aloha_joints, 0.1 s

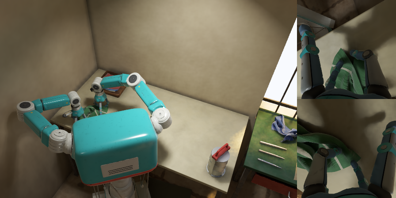R joints 102 12 -102 58 -69 69 -16, 520 18 22, 0 -1 -100, -22 -97 1, 34, tips 0 -24 123, 96 0 109, 0 23 123, -96 0 109. L joints 81 55 -82 112 -94 78 141, 425 185 22, 0 0 -100, 39 92 0, 26, tips 0 20 123, 91 0 113, 0 -19 123, -94 0 110. Torso joints 333. Base. Camera -881 63 1460, 68 -19 -71, -27 -96 0
[1.420, 0.953, -1.424, 1.951, -1.649, 1.357, 2.462, 0.20, 0.000, 0.020, 0.123, 0.091, 0.000, 0.113, 0.000, -0.019, 0.123, -0.094, 0.000, 0.110, 1.789, 0.212, -1.775, 1.013, -1.197, 1.213, -0.282, 0.27, 0.000, -0.024, 0.123, 0.096, 0.000, 0.109, 0.000, 0.023, 0.123, -0.096, 0.000, 0.109, 0.333, 0.000, 0.000, 0.000]

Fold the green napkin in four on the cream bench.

[1.414, 0.949, -1.428, 1.949, -1.657, 1.352, 2.464, 0.21, 0.000, 0.020, 0.123, 0.095, 0.000, 0.109, 0.000, -0.020, 0.123, -0.097, 0.000, 0.107, 1.784, 0.208, -1.777, 1.010, -1.199, 1.209, -0.282, 0.27, 0.000, -0.023, 0.123, 0.096, 0.000, 0.109, 0.000, 0.024, 0.123, -0.096, 0.000, 0.109, 0.333, 0.000, 0.000, 0.000]
